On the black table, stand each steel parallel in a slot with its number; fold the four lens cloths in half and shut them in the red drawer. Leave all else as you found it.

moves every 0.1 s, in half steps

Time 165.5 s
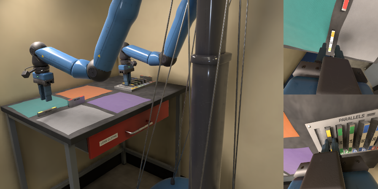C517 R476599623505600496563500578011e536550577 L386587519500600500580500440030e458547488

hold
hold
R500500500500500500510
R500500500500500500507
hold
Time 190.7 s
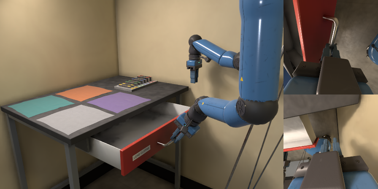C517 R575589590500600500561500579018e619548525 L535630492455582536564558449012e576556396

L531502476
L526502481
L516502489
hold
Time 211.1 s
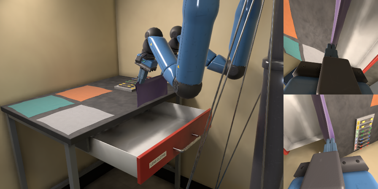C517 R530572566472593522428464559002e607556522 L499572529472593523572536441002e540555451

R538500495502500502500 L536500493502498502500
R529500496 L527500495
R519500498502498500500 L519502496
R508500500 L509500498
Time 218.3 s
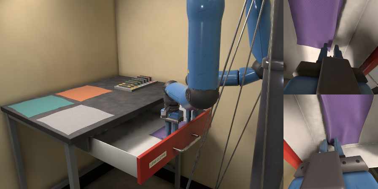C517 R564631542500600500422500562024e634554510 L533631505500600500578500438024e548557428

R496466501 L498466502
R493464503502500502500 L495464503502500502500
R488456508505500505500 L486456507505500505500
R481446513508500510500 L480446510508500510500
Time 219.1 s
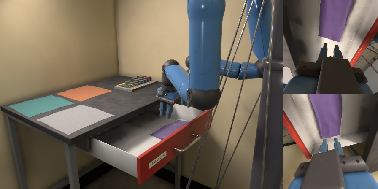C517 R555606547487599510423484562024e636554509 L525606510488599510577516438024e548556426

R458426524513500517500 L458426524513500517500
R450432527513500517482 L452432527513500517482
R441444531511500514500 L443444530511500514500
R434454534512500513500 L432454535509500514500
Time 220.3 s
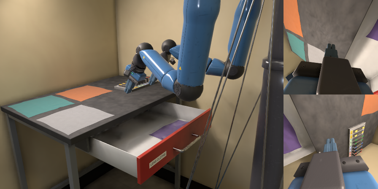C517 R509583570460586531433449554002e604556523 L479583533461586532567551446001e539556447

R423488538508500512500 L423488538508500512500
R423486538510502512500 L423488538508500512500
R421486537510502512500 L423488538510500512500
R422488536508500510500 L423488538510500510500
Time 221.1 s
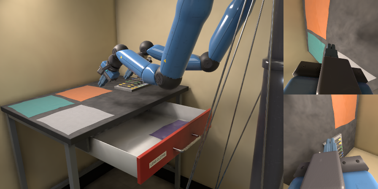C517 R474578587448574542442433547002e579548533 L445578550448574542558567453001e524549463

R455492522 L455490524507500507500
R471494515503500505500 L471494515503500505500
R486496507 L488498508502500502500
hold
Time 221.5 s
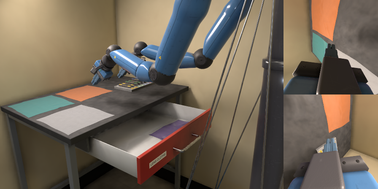C517 R467577591445571544445430545002e573545535 L437577554445571544555570455001e520547467

hold
hold
L500502500
R500510500e500510500 L498510500e500510500
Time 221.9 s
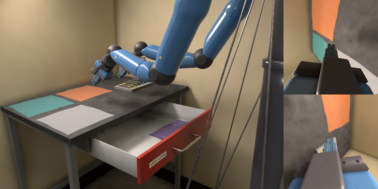C517 R467577591445571544445429545002e573546535 L437577554445571544555571455001e520547467

R500526500e500526500 L500524500e500526500
R500540500e500538500 L500540500e500538500
R500548500e502542500 L500548500e500542498
R500548500e502542498 L500548500e502542498
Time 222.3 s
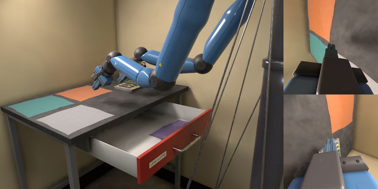C517 R467585591445571544445429545002e573553535 L437585554445571544555571455001e520554466

R500544498e500540500 L500542498e500542500
R500532498e500540500 L500530498e500540500
R502514500e500528500 L500514500e500528502
hold
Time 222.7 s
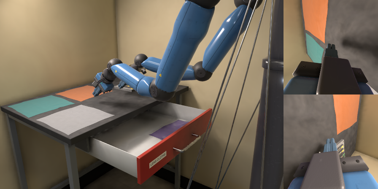C517 R467593590445571544445430545002e573561535 L437592553445571544555571455001e520562467

hold
hold
hold
R489502506 L491504506
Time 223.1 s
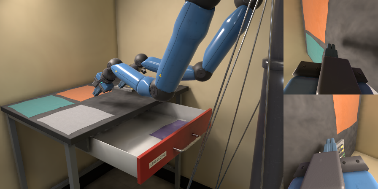C517 R467592591445571544445429545002e573561535 L437592554445571544555571455001e520562467

R475506515 L477506516
R462510525 L463508523
R455512532 L453510530
R451510533 L451512533
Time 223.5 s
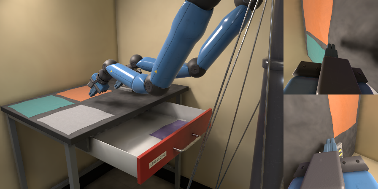C517 R459594596445571544445429545002e565556539 L430594559445571544555571455001e514558472

R451510531 L453512533
R451510529 L453510532
R453510530 L455508530
R465510522 L467510522
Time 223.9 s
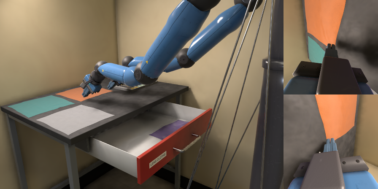C517 R448597603445571544445429545002e553544545 L419597566445571544555571455001e505548481

R479510514 L479510514
R488508508 L488508508
R495508503 L495508503
R500510500 L498510500
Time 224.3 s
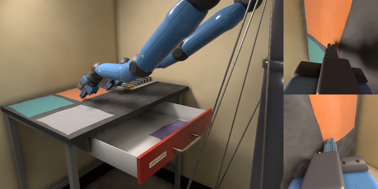C517 R445599605445571544445429545002e548537548 L415599568445571544555571455001e501543484

R498510502 L500512500
R498512502 L500512502
R500510500 L500510502
R500506500 L500506500500498500500
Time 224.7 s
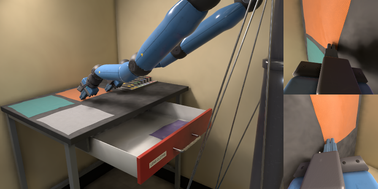C517 R445601605445571544445429544002e547535549 L415601568445571545555571456001e500541485

hold
R500506500500500498500
hold
hold
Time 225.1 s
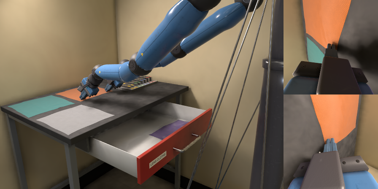C517 R445601605445571545445429544002e546534549 L415601568444570544555571456001e500541485

R507506495 L507504495
R514504489 L514504489
R522504484498500498500 L520504483498500498500
R524504480 L524504480
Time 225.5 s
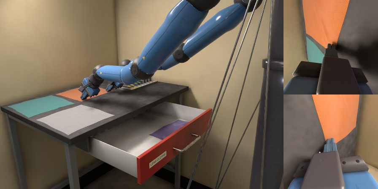C517 R447601604445571545445429544001e550541546 L417601567445571544555571456001e503545482

R524504480496500497500 L524504480496500497500
R524504480497500495500 L524504480497500495500
R524504480 L522504482
R522504480498500498500 L522502482498500498500
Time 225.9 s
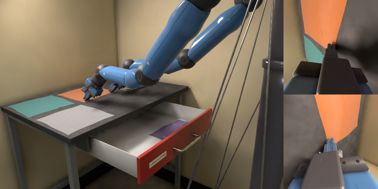C517 R452601600446572544444431545002e556548543 L422601563446572543557569455001e507551478

R522504482496500497500 L524502482496500497500
R522502482 L524502482
R522500484498498498500 L520502483498500498500
R517500485 L515502487
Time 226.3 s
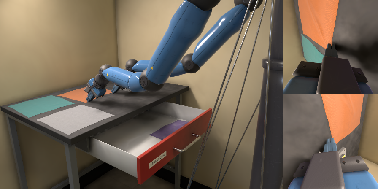C517 R457602596447574542443432546002e561552541 L427602559447574542558568454001e511555474

R510500492498500498500 L507500493498500498500
hold
hold
R498488500 L500486500
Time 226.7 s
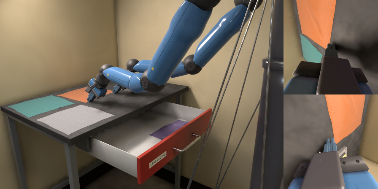C517 R458602595448574542442433546002e562553540 L428602558448574542558567454001e512556474

R498474502500502500540 L500474500500500500540
R497470504498504502540 L498472502502498498540
R495476503495506503540 L497476504507492497540
R493484503490514508540 L497484506510484492540
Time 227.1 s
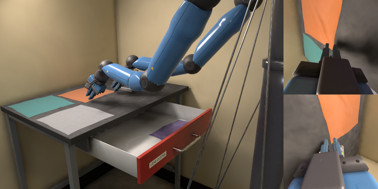C517 R457596596448575542444433549025e561553540 L428596558448574542560567457021e511556474

R496494501486522511530 L497494506513478488533
R495498503484524511500 L497498504517474487500
R493498503482524511500 L497498504517472485500
R493498503481526513500 L497498504517472485500
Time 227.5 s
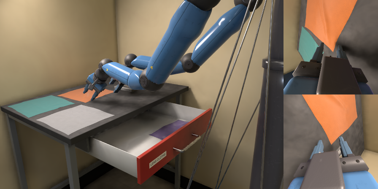C517 R456595596449575542460437566055e559551541 L427596559447575540574564478053e511554476

R495500503481526513500 L497498504517472485500
R493498505481526513500 L497498506517472485500
R493498505481526513500 L496498507517472485500
R493500503481524513500 L497500506517472487500
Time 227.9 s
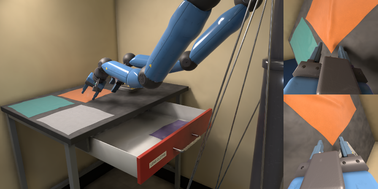C517 R454595597450576541481445581055e557549542 L426595561447576539583556503054e509553477

R493500503481524513500 L497500504517472487500
R491498504481526513500 L497500506517472485500
R491498504483526513500 L495500505517474485500
R493500503483524513500 L495498505517474485500
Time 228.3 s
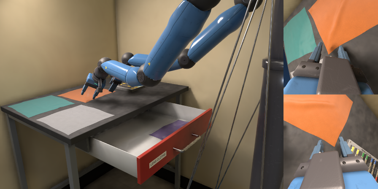C517 R452595598450577540503456590055e555546544 L425595562447576538585545528054e508551479

R493500503481524513500 L497500506517472485500
R493500505481526513500 L497500506517472487500
R493498505481526513500 L497498506517472487500
R493500503482524511500 L497498506517472485500
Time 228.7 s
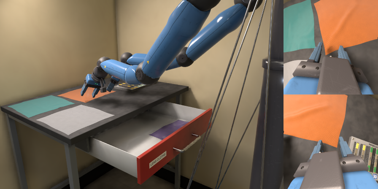C517 R451596599450578538525471592055e553544545 L424596563448577536580530552054e507549481

R491500504482524511500 L497500504517472485500
R493500503481526513500 L497502504517472485500
R493500503483526513500 L497502504517474485500
R495500503484524511500 L497500504517474487500
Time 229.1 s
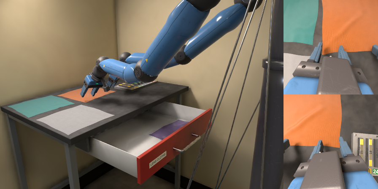C517 R449596600450579537545487588055e551541546 L423596564449578536569513571054e505547482

R495502503484520511500 L497502504514476489500
R498502502488516510500 L499502504512482490500
R498502502493512507500 L500502502507488493500
R498504502495506503500 L498504502505492497500
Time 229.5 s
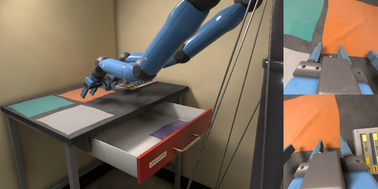C517 R448596600450579536557499582055e550540547 L423597565450579535559501581054e505546483

R496506501 L497506504
R496510501 L497510504
R498512502500500500500 L500512502
R500512502 L500512500
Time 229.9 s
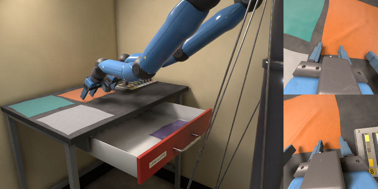C517 R447599601450579536558500582055e549538548 L422599566449579535557500582054e504545484

R500510502 L500512500
R498510500 L498510502
R500510500 L500510500
R500506500 L500504500
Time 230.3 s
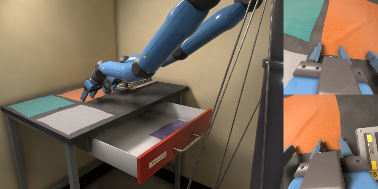C517 R447601601450579536558500582055e548536548 L422601566449579536557500582054e503544485

L500504500
hold
hold
R500504500500500500493 L500504500500500498493
R498504498500500498490 L502504502500500498490
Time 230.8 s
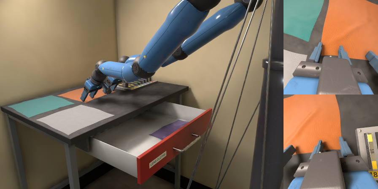C517 R447601601449578536558500582055e548536548 L422601566450579536557500582054e503544485

hold
R498504498500500500490 L502504502500500500490
L504504503
R500504500500500500493 L503504505498502500490
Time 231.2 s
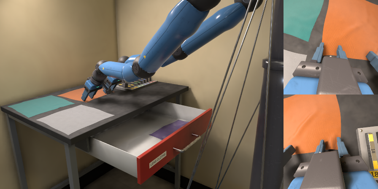C517 R446601600449578536558500582035e547536548 L422601566449578536557500582045e504544485

R498504500 L503504505498502500490
R498504498498500498497 L504504503500500498490
L502504502
R498504498500500500494 L502504502500500500490
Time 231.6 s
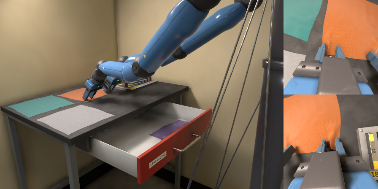C517 R446601600450579536558500582026e547535548 L423601567449579536558500582031e503543485

L502504502500500500490
R498504498500500500496 L502504502500500500490
L502504502
R498504498500500498494 L502504502498500498495
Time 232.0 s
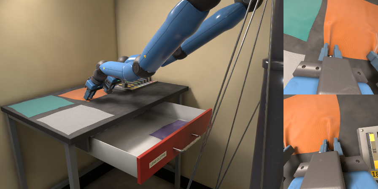C517 R446601600449578536558500582017e547536548 L423601567449578536558500582017e504544486

L502504502
R498504498498500500496 L502504502500500500496
R497504495 L504504503
R496504497500500500497 L502504502500500500496
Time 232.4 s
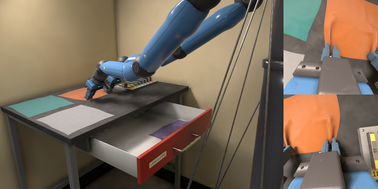C517 R446601599450579536558500582011e546535548 L423601568449578536557500582008e504543486

R497504495 L502504502
R497504495500500500495 L503504505500500498497
R497504495498500500495
R497504495498498500495
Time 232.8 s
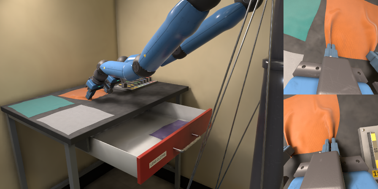C517 R445601599450579536558500581002e546535547 L424601568449579536557500582002e504543486

L502504502
R497504495500500500500 L504504503
hold
hold
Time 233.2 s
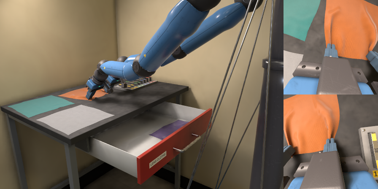C517 R445601599450578536558499581002e546535547 L424601568449578536557500582002e504543486

hold
hold
R503498494 L505498497
R510494490 L510494492
R514490489 L513490486
